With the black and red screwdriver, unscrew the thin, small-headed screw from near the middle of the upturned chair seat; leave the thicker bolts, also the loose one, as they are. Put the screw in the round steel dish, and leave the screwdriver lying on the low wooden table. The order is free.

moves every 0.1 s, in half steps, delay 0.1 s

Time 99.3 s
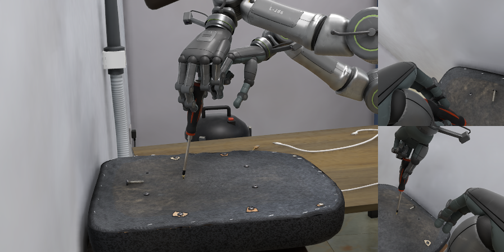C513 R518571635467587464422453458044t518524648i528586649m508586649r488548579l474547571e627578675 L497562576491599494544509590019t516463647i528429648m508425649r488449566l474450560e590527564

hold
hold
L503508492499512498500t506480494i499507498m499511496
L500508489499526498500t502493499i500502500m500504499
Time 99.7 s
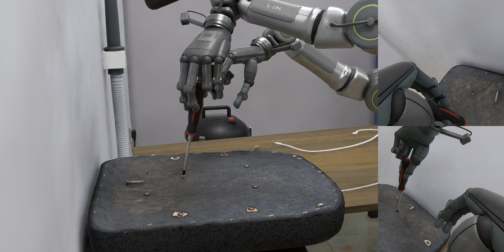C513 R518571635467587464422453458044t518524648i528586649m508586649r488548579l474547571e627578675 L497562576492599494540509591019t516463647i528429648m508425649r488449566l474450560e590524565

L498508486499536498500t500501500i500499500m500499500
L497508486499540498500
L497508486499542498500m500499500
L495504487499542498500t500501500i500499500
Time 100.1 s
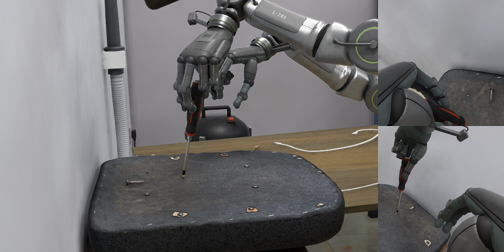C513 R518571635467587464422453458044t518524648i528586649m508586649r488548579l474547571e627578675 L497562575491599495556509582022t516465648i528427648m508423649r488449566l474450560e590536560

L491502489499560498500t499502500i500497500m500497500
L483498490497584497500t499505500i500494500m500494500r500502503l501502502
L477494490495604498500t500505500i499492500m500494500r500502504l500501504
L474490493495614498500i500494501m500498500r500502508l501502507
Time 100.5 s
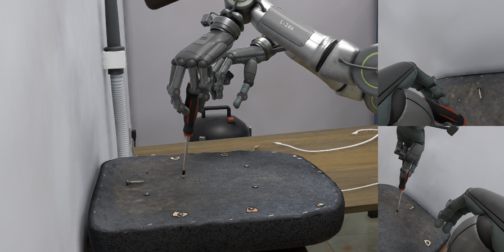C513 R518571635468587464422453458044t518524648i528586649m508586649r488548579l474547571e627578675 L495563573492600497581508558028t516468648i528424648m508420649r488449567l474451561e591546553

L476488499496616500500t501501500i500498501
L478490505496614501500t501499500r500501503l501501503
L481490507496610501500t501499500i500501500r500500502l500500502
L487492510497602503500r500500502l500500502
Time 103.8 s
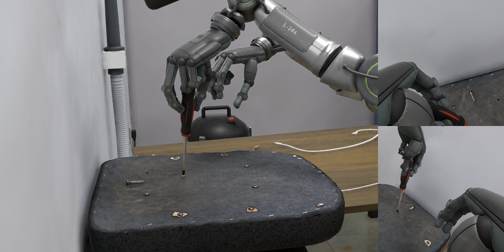C513 R518571635467587464422453458044t518524648i528586649m508586649r488548579l474547571e627578675 L494561572491600499586508551019t517463647i528428648m507425649r488450567l474450561e591548550

L515508509498442501500
L512508508499454498500
L512508508499456498500
L512508508499458498500
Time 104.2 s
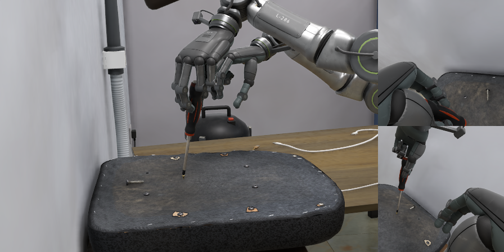C513 R518571635467587464422453458044t518524648i528586649m508586649r488548579l474547571e627578675 L496561574491599496559509580019t517463647i528428649m507424649r488449567l474450561e590538559

L511508506500464500500
hold
hold
hold
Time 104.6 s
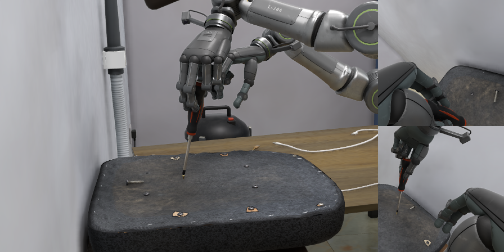C513 R518571635467587464422453458044t518524648i528586649m508586649r488548579l474547571e627578675 L497561576491599494541509591019t517463647i528428649m507424649r488449567l474450561e590526564

hold
L502508495499512498500t502487496i499505498m500508497
L501508491499526496500t499500500i500501500m500501500
L499508487499538496500t500501500i500499500m500499500
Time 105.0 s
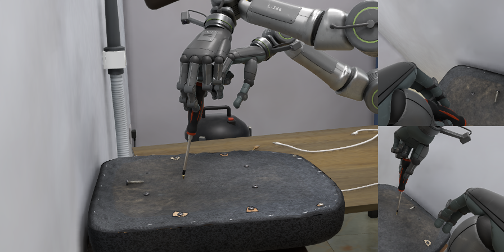C513 R518571635467587464422453458044t518524648i528586649m508586649r488548579l474547571e627578675 L497561576491599494542509591019t517463647i528428649m508424649r488449567l474450561e590526564

L497508486499540498500
L497506486499542498500t500501500i500499500m500499500
L495504487499542498500i500499500m500499500
L491500489499560498500t500505500i500495500m500495500r500500501l500500501
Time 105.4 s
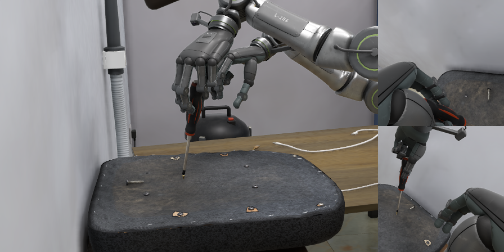C513 R518571635468587464422453458044t518524648i528586649m508586649r488548579l474547571e627578675 L496562574491600496561509579023t517465648i529426649m508423649r488449567l474450561e590539559

L483496490497584497500t500506500i499492500r500501502l500500503
L477492490495604498500t501505500i499492500m500497500r500503507l501502506
L474490493495614498500t501501500i500496500r500501504l501502504
L476490499496616500500r500502507l501502506
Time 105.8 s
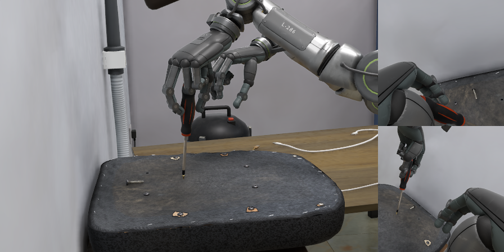C513 R518571635468587464422453458044t518524648i528586649m508586649r488548579l474547571e627578675 L493562573492600497589508544035t517471648i528419649m508418649r488450569l474451564e591548549

L478490505496614501500i500501500r500501506
L481488507497608503500l501502503
L487490510497602503500l501500502
L489490511497596503500r500500501
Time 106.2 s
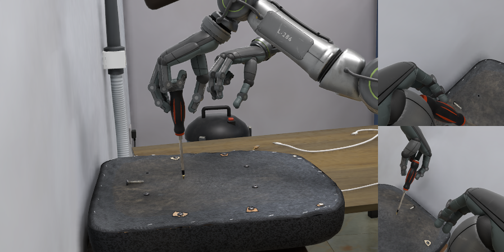C513 R518571635467587464422453458044t518524648i528586649m508586649r488548579l474547571e627578675 L489562573492600499597508477034t518470648i528418649m508418649r488452577l474453569e588548536

L493494509500584504500l500500501
L496494506501554504500
hold
hold
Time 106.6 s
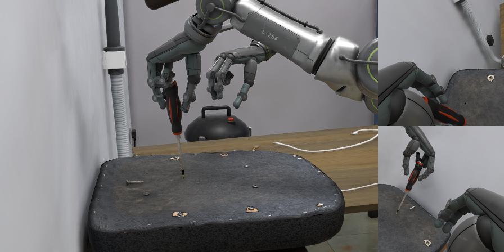C513 R518571635467587464422453458044t518524648i528586649m508586649r488548579l474547571e627578675 L487561575490600501574508433034t518470648i528418649m508418649r488452578l474454571e584539530

hold
hold
Lt500499500i500501500m500503499
Lt500495500i500505500m500506499
Lt500492500i500508500m500509500
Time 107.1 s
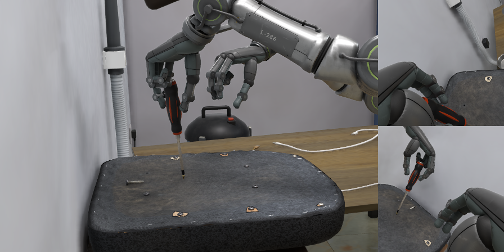C513 R518571635468587464422453458044t518524648i528586649m508586649r488548579l474547571e627578675 L487561575490599502572509431034t518470648i528418649m508419649r488452578l474454571e584539530

Lt500490500i500510500m500504500
Lt500502500i500504500m500499500
Lt500499499i501500500m500502499
Lt501488496i499504498m500508497r500500498l501500499
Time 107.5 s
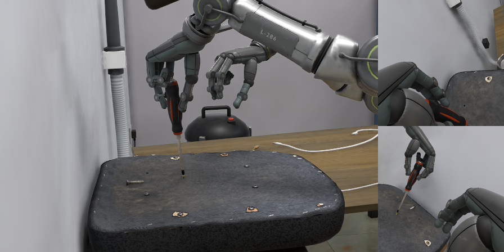C513 R518571635467587464422453458044t518524648i528586649m508586649r488548579l474547571e627578675 L487560575490599503572509431025t518466649i528426649m508422650r488452578l474454571e584539530

Lt502478494i499508497m499512496r500500496l501499497
Lm499510497
L504500500i499508498r500500496l501499497
L504502499500490500500i498509497m500510496r500500497l501499497
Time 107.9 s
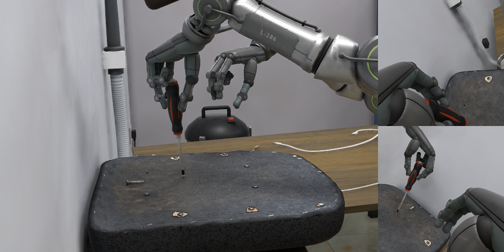C513 R518571635468587464422453458044t518524648i528586649m508586649r488548579l474547571e627578675 L487561575490599502572509431022t518465647i528426649m507424649r488452575l475453568e584539530

L507506495501464497500t502481494r500500497
L510508492503436497500t502480494i498510497m500511496r500499497l500500497
L513508490503418497500t503476492i498511496m500512495r500499497l500500497
L517508489504406499500t504475492i498512496m499513495r500499497
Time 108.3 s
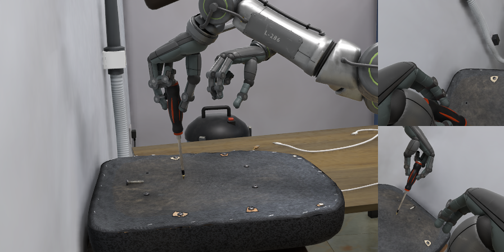C513 R518571635467587464422453458044t518524648i528586649m508586649r488548579l474547571e627578675 L487561575491600502583509444021t516464647i528427648m507424649r488452572l475452565e585543531

L519508488506398498500t506475492r500499497l500499497
L524508490506390500500r500499497
L528508495506384500500t508475492m500513495
L532508500504380500500
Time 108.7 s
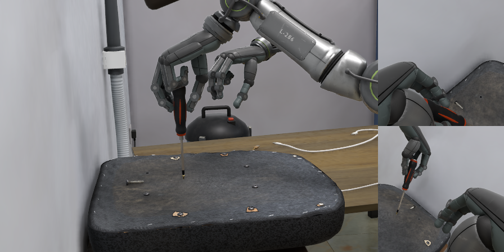C513 R518571635467587464422453458044t518524648i528586649m508586649r488548579l474547571e627578675 L490561573491600500600509500020t514464647i528428648m507425649r488451568l474451561e589550539

L533508506503380501500r499498499l500499499
L530508510501398502500
L522506511499422503500
L515508509500444500500t509474492
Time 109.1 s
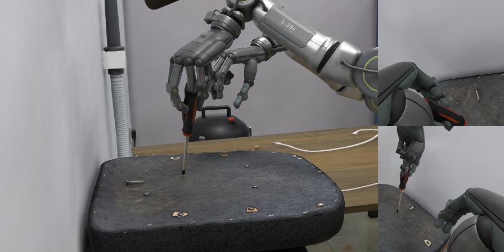C513 R518571635467587464422453458044t518524648i528586649m508586649r488548579l474547571e627578675 L495561573491600498577508563020t515464647i528428648m507425649r488449566l474450560e591545554

L510508509500454500500
L512508508499456498500
L510508509499458498500
L510508504499464498500
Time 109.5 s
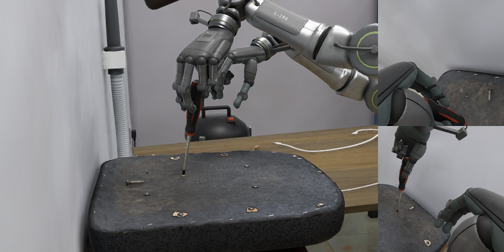C513 R518571635467587464422453458044t518524648i528586649m508586649r488548579l474547571e627578675 L497561575491599496554509584020t515464647i528427648m507425649r488449566l474450560e590535561

L509508501
L507508497500490500500
hold
Lt509475491
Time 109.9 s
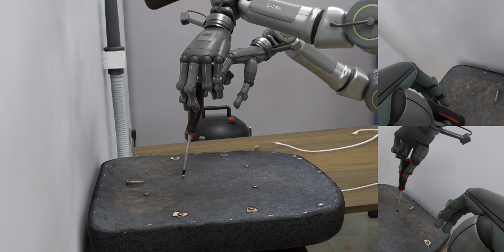C513 R518571635467587464422453458044t518524648i528586649m508586649r488548579l474547571e627578675 L498561576492599494540509591020t516464647i528427648m507425649r488449566l474450560e590524565

hold
L505508496499506498500t505487497i499506499m500507498
L501508493499520498500t499500500i500501500m500501500
L500508489499532498500t499501500i500500499m500499500
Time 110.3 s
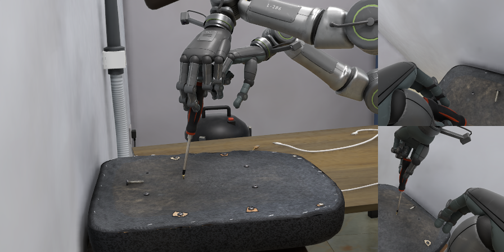C513 R518571635467587464422453458044t518524648i528586649m508586649r488548579l474547571e627578675 L497561576492599494541509591021t516464647i529426649m507424649r488449566l474450560e590525565

L497508486499538498500i500499500
L496504484499540498500t501500500i500499500m500499500
L497498486500542500500t501501500i500499500m500498500
L495496487500550500500t500505500i500496500m500495500r500500501l500500501
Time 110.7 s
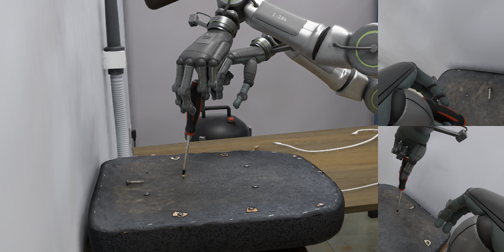C513 R518571635468587464422453458044t518524648i528586649m508586649r488548579l474547571e627578675 L496563574492600495559509581024t515466648i529425649m507423649r488449566l474450560e590537560

L487496488497572499500t501505500i499494500m500495500r500501502l500501502
L478494489495594498500r500503507l501502506
L475492491495610498500t502501500m500499500r500502505l501503507
L474490495495616498500r501503505l501501505
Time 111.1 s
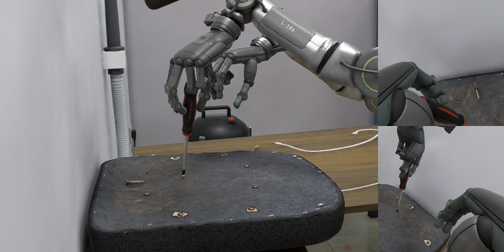C513 R518571635467587464422453458044t518524648i528586649m508586649r488548579l474547571e627578675 L494562573492600497585509551034t516471648i528419649m507418649r488450569l474451563e591548551

L477490501496614500500r500501506l500500503
L479490506496610501500l501500502
L485490510497604503500
L487492512497598503500l501500502
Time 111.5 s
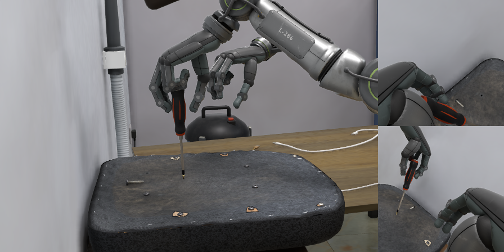C513 R518571635467587464422453458044t518524648i528586649m508586649r488548579l474547571e627578675 L490561573492600498599508485035t517471648i528419649m507418649r488453577l474453568e588549537

L492494512499592503500l500500502
L495494509501570502500r500500501
Ll500501501
L503496501503514501500
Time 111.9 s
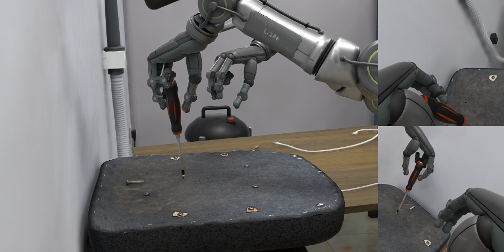C513 R518571635467587464422453458044t518524648i528586649m508586649r488548579l474547571e627578675 L487561575491600501576508435035t518471648i528419649m507418649r488453578l474453571e584540531

hold
hold
L502498499
hold
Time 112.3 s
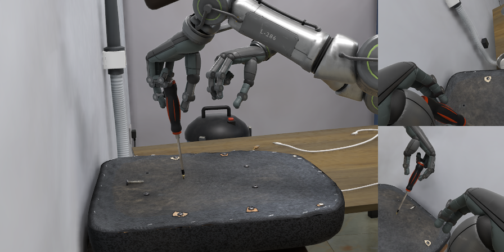C513 R518571635468587464422453458044t518524648i528586649m508586649r488548579l474547571e627578675 L487560575490600502572509431035t518471648i528419649m507418649r488453579l474454571e584538530

Lt500498501i500501501m500503500
Lt500495501i500504501m500506500
Lt500492500i500508500m500509500
Li500506500m500506500
Lt500499500i500506500m500501500
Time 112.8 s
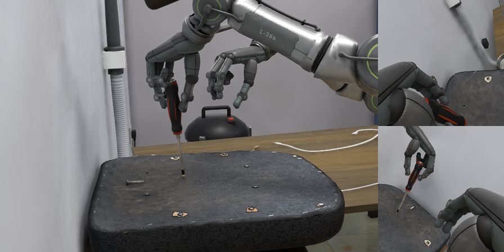C513 R518571635467587464422453458044t518524648i528586649m508586649r488548579l474547571e627578675 L487560576490600502572509431026t518467649i528422650m507423649r488453579l474454571e584538530

Lt501493498i500503499m500504498r500499499
Lt502483495i499507497m500509496r500499497l501499497
Lt502475492i499509496m500513495r500500496
Lt501481494i499507497m500510496r500500496l501499497
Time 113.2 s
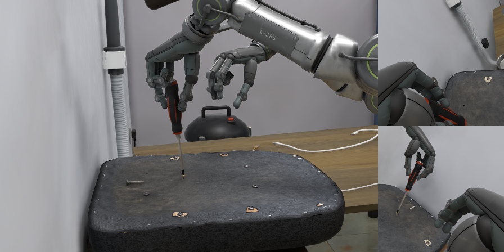C513 R518571635468587464422453458044t518524648i528586649m508586649r488548579l474547571e627578675 L487561575490600502572509431021t518464648i528427649m508425649r488452577l475453570e584538530

L504500500i499507498m499511496r500500497l501499497
L504502499500490500500r500500497l501499497
L507504495502464499500r500500497
L510506492504436499500r500499497l500500497
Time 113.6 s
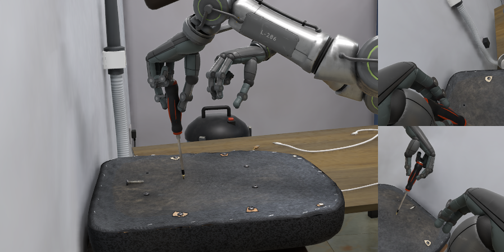C513 R518571635467587464422453458044t518524648i528586649m508586649r488548579l474547571e627578675 L487561575490600502574509433020t518463648i528427648m507425649r488452573l475452566e584539530

L513508488504416499500t503478493i498508497m500513495r500499497
L516508487504404499500t504475492i498509497m500514494r500499497l500500497
L519508488506398498500t506474491i498509497m499515494r500499497l500499497
L524508490506390498500r500499497
